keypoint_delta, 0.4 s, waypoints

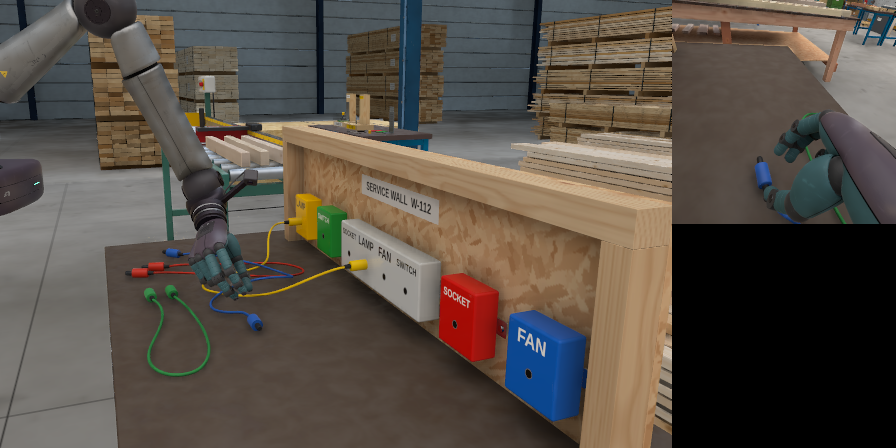R -164 347 986, 49 85 -21, -18 -14 -97, 35, tips 15 22 125, 24 72 125, 6 72 125, -10 40 66, -21 39 59. Base. Camera 412, 0 23 97, 100 0 0

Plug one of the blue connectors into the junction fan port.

R500503512500500485481499481t499500500m500501500l500500499 B500500501
